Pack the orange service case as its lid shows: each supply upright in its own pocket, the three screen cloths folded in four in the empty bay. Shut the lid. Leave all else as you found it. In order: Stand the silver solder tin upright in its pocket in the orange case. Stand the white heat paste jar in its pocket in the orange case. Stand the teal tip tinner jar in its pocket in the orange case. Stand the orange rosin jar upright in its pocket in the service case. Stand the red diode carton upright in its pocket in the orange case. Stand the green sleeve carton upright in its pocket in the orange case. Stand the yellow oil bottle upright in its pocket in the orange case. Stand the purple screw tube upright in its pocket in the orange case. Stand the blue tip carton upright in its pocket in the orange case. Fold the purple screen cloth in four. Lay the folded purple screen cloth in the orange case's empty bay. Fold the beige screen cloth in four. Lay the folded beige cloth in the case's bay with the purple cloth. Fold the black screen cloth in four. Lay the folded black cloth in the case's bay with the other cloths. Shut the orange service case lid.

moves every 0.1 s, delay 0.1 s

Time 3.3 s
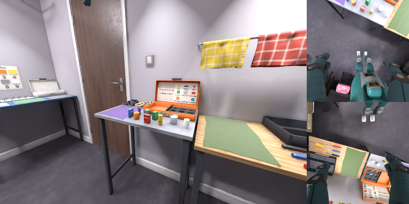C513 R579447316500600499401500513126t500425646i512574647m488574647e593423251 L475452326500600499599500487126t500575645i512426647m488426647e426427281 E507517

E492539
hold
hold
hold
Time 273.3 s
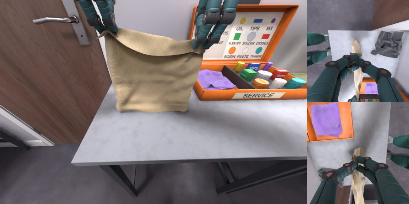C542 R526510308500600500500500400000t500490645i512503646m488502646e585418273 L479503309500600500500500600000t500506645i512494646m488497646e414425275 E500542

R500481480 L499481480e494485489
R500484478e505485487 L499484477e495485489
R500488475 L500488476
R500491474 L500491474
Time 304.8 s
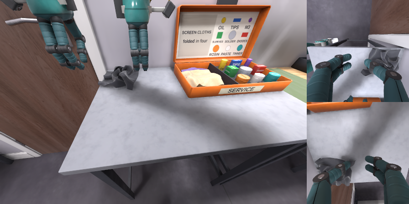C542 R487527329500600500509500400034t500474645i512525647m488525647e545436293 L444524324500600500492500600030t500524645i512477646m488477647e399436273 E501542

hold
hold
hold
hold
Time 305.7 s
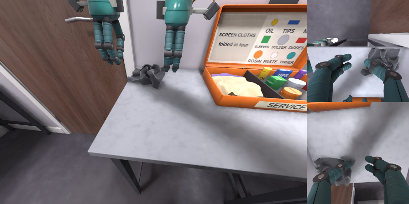C542 R514531324500600499486499401034t500474645i512525647m488525647e562440278 L474528332500600500518500598027t500522645i512478646m488478647e418441291 E508542

R487517502496500501500 L509520521500508500500t500494499i500504499m500505499
R486519502496500501500 L510523522500508500500t500487496i500510497m500510497
R486518502497500501500 L509522523501508500500t500498500i500502500m500502500
R486519501497500500500 L509523523501509500500t500504501i500498501m500497501
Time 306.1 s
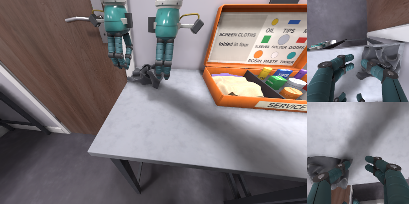C542 R508539325499600493486493401034t500474645i512525647m488525647e556449279 L477538341500600500529500596010t500513643i512485645m488486645e426450295 E508542

R487519501496500500500 L508523521500509500500i500496502
R490516501 L506519514500506500500t500504501
R495513500 L503514507
R498510500 L501511503
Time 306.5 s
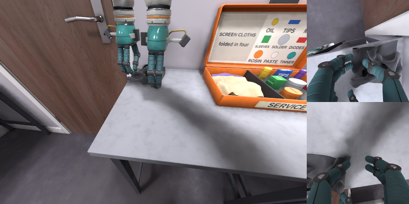C542 R504546325499599490486490402034t500474645i512525647m488525647e550457280 L480546347500600499538501593021t500520645i512481646m488481646e433459297 E508542

R500509500 L501511501
R500508501 L500509501
R500509500 L500510500
R500510499 L500511500
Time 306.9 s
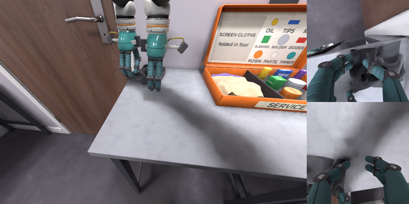C542 R504550325499599490486490402034t500474645i512525647m488525647e549460280 L480550348500600500537500593021t500520645i512481647m488481646e434462297 E508542

R500509500 L500510500
R500506501 L500508500
R500504500 L500505500
R500503500 L500504500
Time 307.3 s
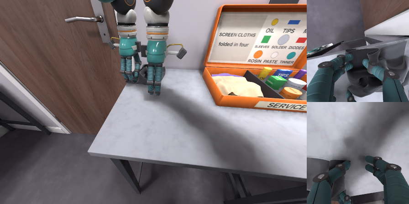C542 R504552325499599490486490402034t500474645i512525647m488525647e549462280 L480553348500600500538500593021t500520645i512482646m488481646e435464297 E508542

R500502500
Li500499501
hold
Lt500497501i500503501m500503501
Lt500496501i500504501m500504501
Lt500495500m500504500
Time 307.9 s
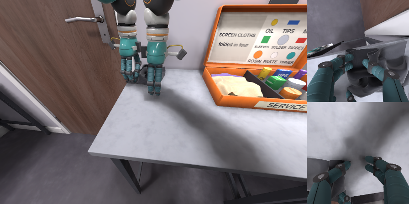C542 R504553325499600490486490402034t500474645i512525647m488525647e549462280 L480553348500600500538501593019t500518646i512483646m488482646e435464297 E508542

Rt500500501 Lt500494500i500505500m500505500
Lt500494500i500505500m500505500
Lt500495500
Lt500494499i500504500m500504500
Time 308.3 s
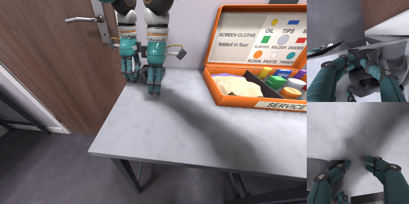C542 R504553326499600490486490401034t500474646i512525647m488525647e549462280 L480553348500600500538500593008t500512646i512488646m488487646e435464297 E508542

Rt500499500 Lt500494499i500504500m500504500
Lt500495500i500503501m500504501
Lt500495500i500503501m500504501
Lt500495500i500503501m500504501
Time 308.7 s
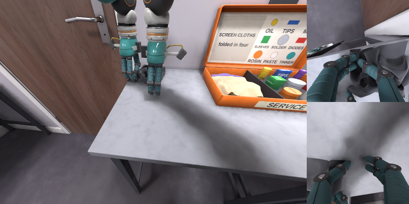C542 R504553325499600490486490401034t500474645i512525647m488525647e549462280 L480553348500600500538500593000t500507646i512492646m488492646e435464297 E508542

Lt500495499i500504500m500505500
Li500505500m500506500
Rt500499501 Li500505500m500506500
Li500505500m500501500
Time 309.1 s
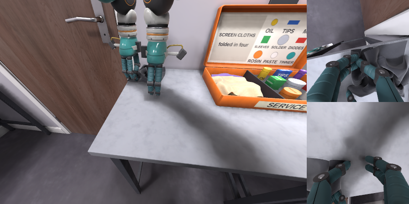C542 R504553325499600490486490401034t500474645i512525647m488525647e549462280 L480553348500600500538500593000t500504646i512495647m488495647e435464297 E508542

Lt500491496i500506497m500507496
Lt500483491i500511494m500513493
L499504500t500478487i500515491m500518491
Rt500498500
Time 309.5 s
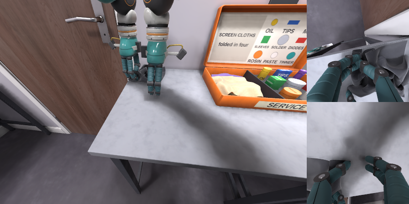C542 R504553326499600490486490401034t500474646i512525647m488525647e549462280 L480553348500600500538500593000t500500644i512499646m488499646e435464297 E508542

Li500513493
Lm500513493
Rt500499500
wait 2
R503501499
R507501499
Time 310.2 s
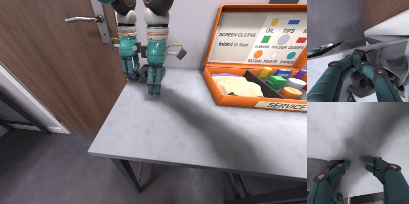C542 R504553325499600490486490402035t500473646i512525647m488525647e549462280 L480553348500600500538500593000t500498644i512500645m488501645e435464297 E508542

R512501498
R514501497t500501500
R515501496
R516501497
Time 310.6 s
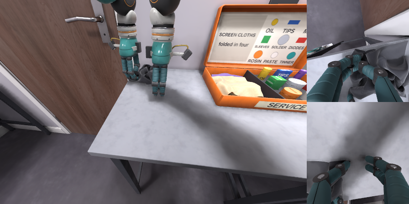C542 R509553324499600490486490401034t500474646i512525647m488525647e555459280 L480553348500600500538500593000t500498644i512500645m488501645e435464297 E508542

R516501497
R516501497
R515501496t500499500
R516501496
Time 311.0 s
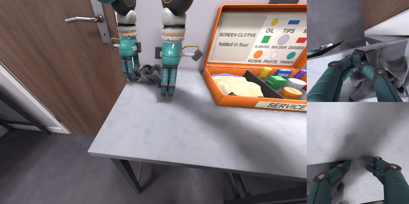C542 R516553323499600490486490401034t500474645i512525647m488525647e561457280 L480553348500600500538500593000t500498644i512500645m488501645e435464297 E508542

R516501497
R515501497
R512501498
R509501498
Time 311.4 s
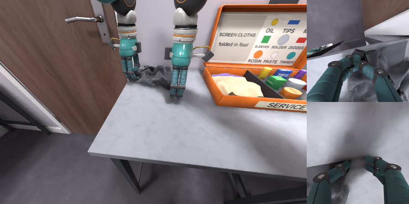C542 R523553321499600490486490402034t500474645i512525647m488525647e567455280 L480553348500600500538500593000t500498644i512500645m488501645e435464297 E508542

hold
hold
hold
R500501497 L500502496
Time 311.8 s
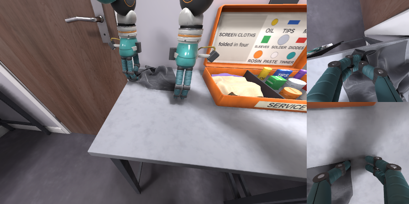C542 R524553321499600490486490402034t500474645i512525647m488525647e568455280 L480553348500600500538500593000t500498644i512500645m488501645e435464297 E508542

R501501493 L500502491
R502501490e503492499 L501502485500498500500
R503501487t500501501 L501502481
R503501486 L501502480499498500500
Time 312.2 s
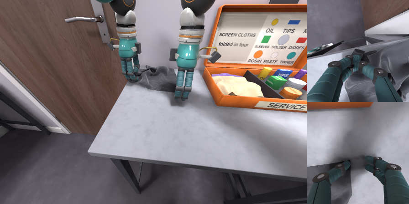C542 R525553318499600490486490401035t500473645i512525647m488525647e569452279 L481553344500600501536500593000t500498643i512500645m488501645e432461297 E508542

R503501485 L501502480499497500500
R503501485t500501500 L501502479500497500500
R503501485 L501502479500498500500
R502501486 L501502479499498500500e496491499
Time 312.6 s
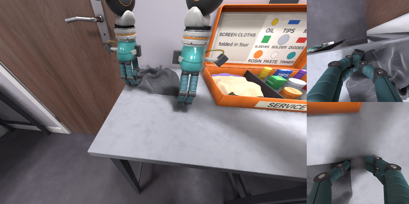C542 R526553311499600491486490401035t500473646i512525647m488525647e572448278 L481553335500600501533499594000t500498643i512500645m488501645e428457296 E508542

R502501486 L501502480499497500500
R503501485t500501499 L501502479499497500500
R503501485 L501502479499498500500
R503501486 L501502479499498500500
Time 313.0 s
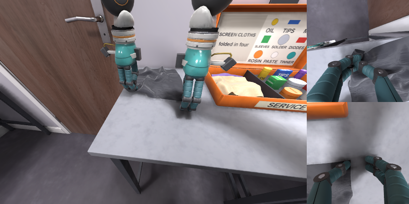C542 R527553305499600490486490402034t500474646i512525647m488525647e574445277 L482553327500600500530499595000t500498643i512500645m488501645e427454296 E508542

R503501487 L501502479500497500500
R502501486 L501502479500497500500
R502501486 L501502480499498500500
R502501489 L501502483499498500500
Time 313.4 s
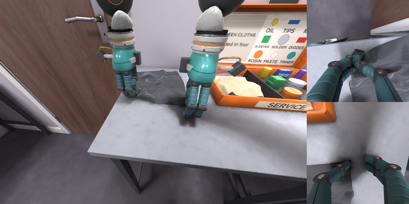C542 R528553299499600490486490402034t500474645i512525647m488525647e575442276 L483553319500600501526499596000t500498643i512500645m488501645e426451295 E508542

R502501492 L500502488
R501501496 L500502493
Rt500500501 L499502497
hold
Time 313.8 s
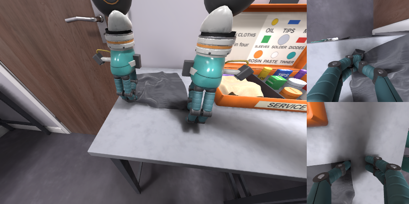C542 R529553296499600490486490402034t500474645i512525647m488525647e576442276 L483553315500600501525499597000t500498643i512500644m488501645e425451295 E508542

hold
R500498500500500500500t500498500i500501500m500501500 L499499499t500484490m500512493
R500496500501500500500t500498500 L499495499t500494495i500503498m500503497
R500492502502500500500 L500490499t500514501i500487501m500486501
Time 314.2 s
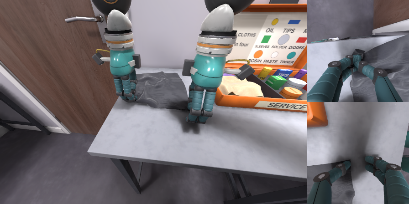C542 R529552296499600491486491401035t500473646i512526647m488525647e576441275 L483552314500600500525500597000t500498643i512499645m488501645e425450295 E508542

R500489502503500500500 L500487500t500526502i500481501m500479501
R499488505503500500500 L500487500500499501500m500481502
R499489508503500499500 L500489500500498501500t500520502i500482502m500481502
R499490510503500499500 L500490500500497500500m500489501
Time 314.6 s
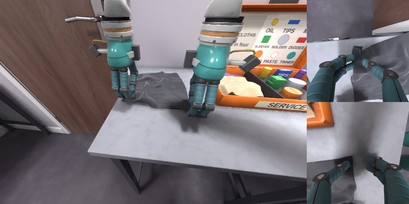C542 R529547298499600496486496401036t500473646i512526647m488526647e576436274 L483547314500600500524500597025t500523645i512481646m488481646e424447294 E508542

R499491511502500500500 L500491500499497500500t500504500
R499492511502500500500 L500492500499497500500
R499492511502500500500 L500493500500497500500
R499494509 L500495499
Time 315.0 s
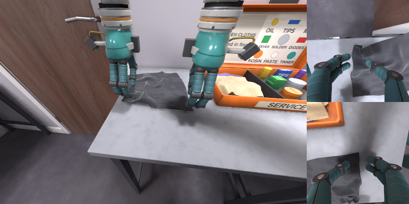C542 R528543303500600499486499401036t500473646i512526647m488526647e576435274 L483543314500600500519500598035t500527645i512475646m488474646e423445293 E508542

R499495506501500500500 L500496500500499500500
R500498503
hold
R500501500
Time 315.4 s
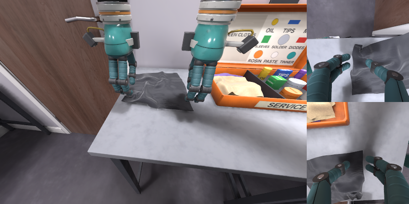C542 R528542305500600500486500401036t500473646i512526647m488526647e576434273 L483542314500600500518500598035t500527645i512474646m488474646e423444293 E508542

hold
Rt500499500i500501500m500501500 Lt500501500i500499500m500499500
R499502501 L501502504500499500500
R499504503500499500500 L501504510i500499500m500499500
R498506505 L502506517500499500500e507506502
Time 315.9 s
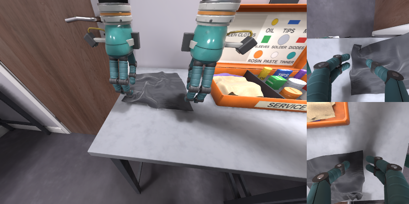C542 R528542306500600500486500401038t500472646i512527647m488527647e575435274 L483543316500600500517500598037t500528645i512474646m488474646e424445294 E508542

R498508506500498500500 L502507521500498500500e509508503
R498509505 L502509521500498500500e509510504
R498511504500498500500 L502511518500498500500
R499509504 L502509513
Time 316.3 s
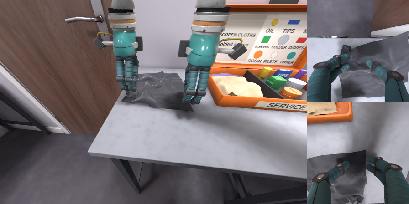C542 R527546308500600500489500401038t500472646i512527647m488527647e574439276 L484547325500600500515500599037t500528645i512473646m488473646e427449295 E508542

R499508503 L501508505
R500509501 L500509501
R500509500 L500509501
R500509500 L500509501
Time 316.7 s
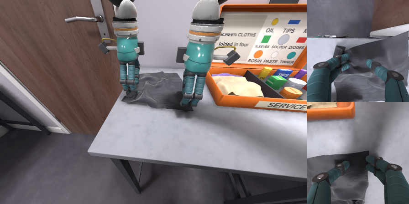C542 R527550309500600500489500401038t500472646i512527647m488527647e573442276 L484550327500600500514500599037t500528645i512473646m488473646e429452296 E508542

R500509500 L500509500
R500507500 L500507499
R500505500 L500505499
L500503500
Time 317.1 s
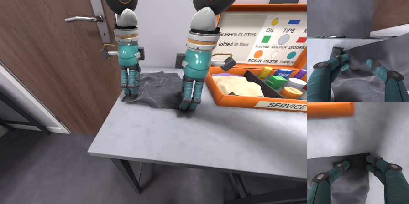C542 R527553308500600500489500401038t500472646i512527647m488527647e572444277 L484553326500600500514500599037t500528645i512474646m488473646e429454296 E508542

hold
hold
Rt500506500i500495500m500495500
hold
Rt500506500i500495500m500495500 Li500499501
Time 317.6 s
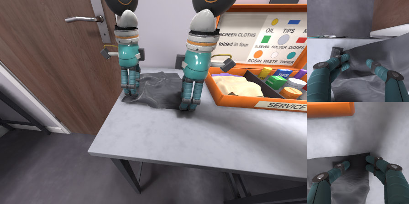C542 R527553308500600500489500401033t500474646i512525647m488524647e572444277 L484553327500600500514500599037t500528645i512474646m488473646e429454296 E508542

Rt500506500i500495500m500495500 Lm500499501
Rt500506500i500495500m500495500
Rt500506500i500495500m500495500
Rt500506500i500495500m500495500
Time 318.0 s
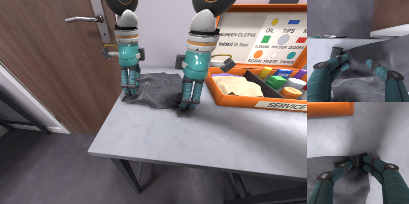C542 R527553308500600500489500401020t500482646i512519646m488519646e572444277 L484553327500600500514500599037t500528645i512473646m488473647e429454296 E508542

Rt500506500i500495500m500495500 Li500498501
Rt500506500i500495500m500495500
Rt500506500i500495500m500495500
Rt500506500i500495500m500495500
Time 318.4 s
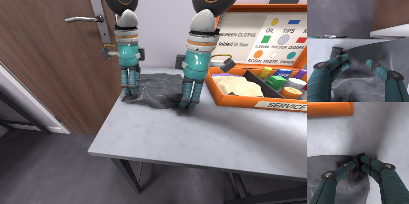C542 R527553308500600500489500401008t500489646i512513646m488513647e572444277 L484553327500600500514500599038t500528645i512473647m488473647e429454296 E508542

Rt500506500i500495500m500495500 Lm500499500
Rt500506500i500495500m500495500
Rt500506500i500495500m500495500
Rt500502499i500494499m500494499
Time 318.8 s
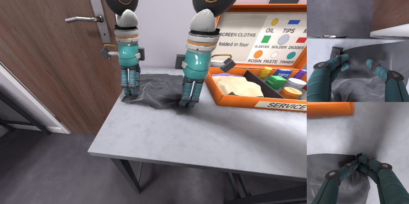C542 R527553309500600500489500401000t500494647i512510647m488509647e572444277 L484553327500600500514500599038t500528645i512473647m488473647e429454296 E508542

Ri500493499m500493499
Ri500492499m500492499
Ri500498499
Rt500512495i500493496m500492496
Rt500520490i500487493m500487493
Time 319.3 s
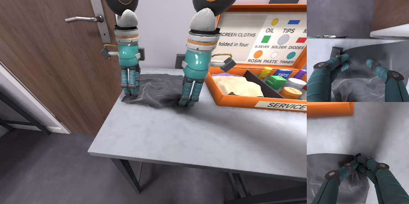C542 R527553309500600500489500401000t500492647i512507647m488506648e572444277 L484553327500600500514500599038t500528645i512473647m488473647e429454296 E508542

Rt500526486i500481491m500482490 Li500498500
Ri500482491
hold
Li500498501
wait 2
L500502502
L501502505
L502502508500501500500
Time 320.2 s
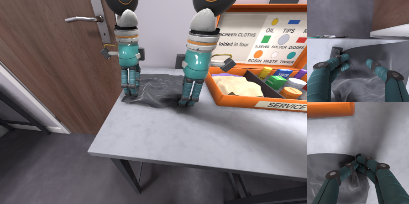C542 R527553309500600500489500401000t500494646i512506647m488506647e572444277 L484553327500600500514500599039t500528645i512472647m488472647e430454296 E508542

L503502511
L503502512
L503502512500501499500i500501500
L503502512i500502500m500501500
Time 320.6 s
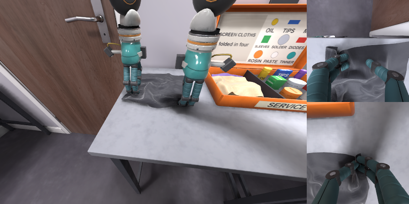C542 R527553309500600500489500401000t500494646i512506647m488506647e572444277 L485553331500600500515500599040t500528645i512470647m488472647e432456297 E508542

L503502512501501500500i500503500
L503502512501501500500
L503502512i500503500
L503502510500501500500i500503500
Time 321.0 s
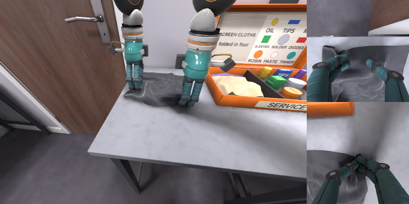C542 R527553309500600500489500401000t500494646i512506647m488506647e572444277 L487553336500600500517500599039t500528645i512471647m488473647e435459297 E508542

L502502507i500503500
L501502504
hold
hold
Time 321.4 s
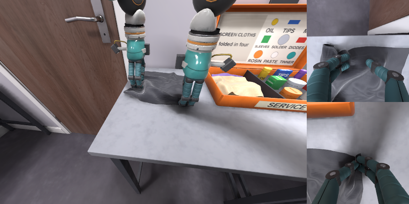C542 R527553309500600500489500401000t500494646i512506647m488506647e572444277 L487553339500600499518501598038t500528645i512473647m488473647e436460297 E508542

R500501499t500523487i500483492m500483491
Rt500512492i500493495m500492494
R500501499t500491498i500511499m500511499
R500501498t500477499i500521500m500524499
Rt500473501i500525501m500525501
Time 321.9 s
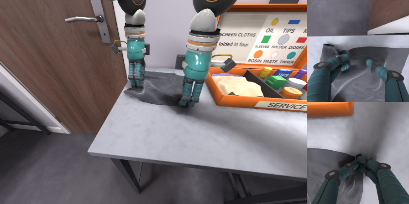C542 R527553308500600500489500401002t500491644i512510645m488510646e572443277 L487553339500600500518501598038t500528645i512473647m488473647e436460297 E508542

R499500499t500481501i500518501m500518501
R499500498t500492500i500512500m500510500
Rt500498500i500507500m500506500
R500500499i500504500
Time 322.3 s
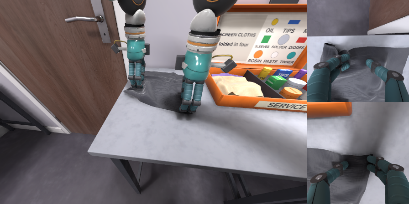C542 R526553307500600500489500401047t500468646i512532646m488531646e572443277 L487553339500600500518500598038t500528645i512474647m488473647e436460297 E508542

R500500499i500499500m500499500
R500501498t500503500
R500501498t500508498i500494499m500494499 Li500501500
R500500499t500499500i500498500m500499500 Li500500499
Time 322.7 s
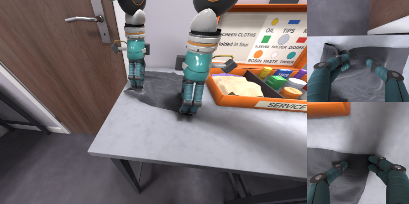C542 R526553306500600500489500401046t500469646i512532646m488532646e572443277 L487553339500600500518500598037t500528645i512474647m488473647e436460297 E508542

R500500499t500497500 Li500500499
R500500499 Li500499500
R500500498
hold
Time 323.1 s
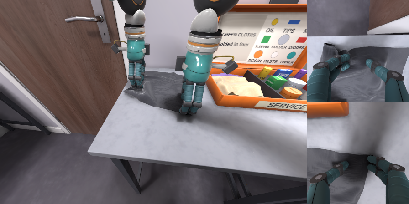C542 R526553306500600500489500401045t500468645i512531646m488531646e572442277 L487553339500600500518500598037t500528645i512473646m488473647e436460297 E508542

hold
hold
R499495501t500499500i500501500m500501500 L499497500t500507501i500494501m500495500
R499489501 L499491500t500508501i500493501m500494500
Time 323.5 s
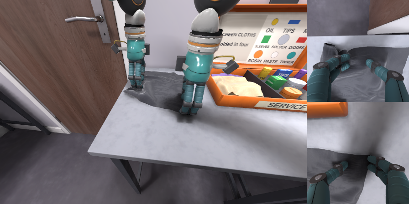C542 R526552306500600500489500401046t500468645i512531646m488531646e572442277 L487553339500600500518500598040t500529645i512472646m488472647e436459297 E508542

R500482504e500487496 L500483501t500505500i500495500
R501480508500501500500e501488496 L501480501m500498500
R501483516500502500500 L501483502t500499500i500500499
R501489521500502500500 L500491502t500499500i500501500
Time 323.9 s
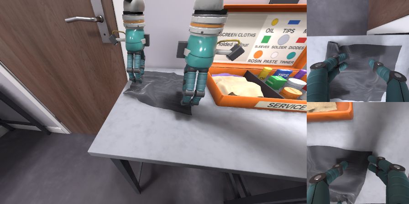C542 R526544309500600500488500401047t500467645i512531646m488532646e573438275 L487545339500600500518500598049t500534646i512467646m488468647e435455297 E508542

R501492524500502500500 L500493504
R501493525500502500500 L500492504
R501494525500503500500 L500493503
R501494524500503500500 L500494502
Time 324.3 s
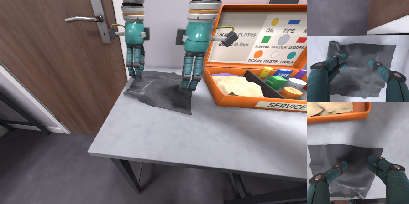C542 R527541320500600500484500401047t500467645i512531646m488532646e572441276 L487542341500600500518500598049t500533646i512468647m488468647e435454296 E508542

R501495519 L501495502
R501497514500501500500 L501496502
R500498508
hold
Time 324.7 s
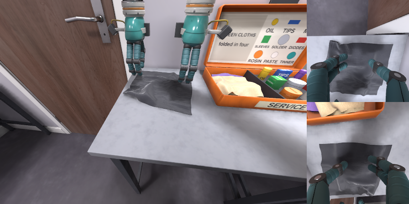C542 R527539326500600500482500402047t500467645i512531646m488532646e570444277 L488540341500600500518500598048t500533646i512468647m488468647e435453296 E508542

R500500500
hold
R501501500
R502505501500502500500 L500505499500502500500
R503511501500504500500 L500510497500504500500
